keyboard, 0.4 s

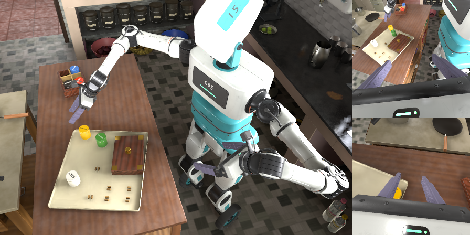R -472 1053 965, -60 79 -14, -22 0 98, 66. L 150 827 585, -49 65 58, 77 0 64, 128. Base. Camera 1164, 2 74 68, 100 -3 0

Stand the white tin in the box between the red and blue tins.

R> d22 s92 q10
